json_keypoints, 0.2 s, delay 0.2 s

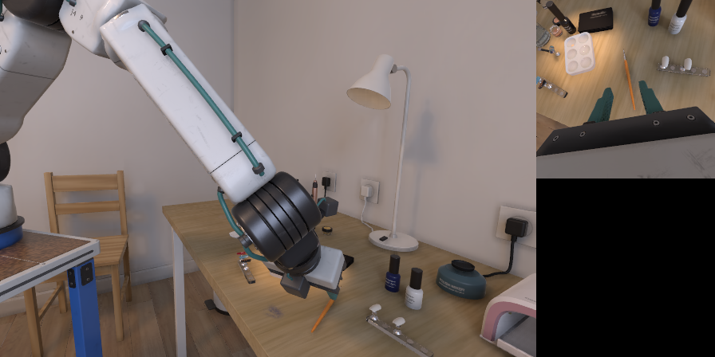R 314 -747 819, 64 -20 -74, -30 -96 0, 46. Camera -126 -770 1079, 95 25 -17, 26 -97 2
{"arm": {"points": [236.8, -723.4, 907.8, 323.8, -715.7, 819.1, 304.2, -778.8, 819.0]}}

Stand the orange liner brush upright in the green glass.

{"arm": {"points": [252.3, -732.0, 882.6, 339.5, -724.5, 794.2, 320.0, -787.6, 794.3]}}
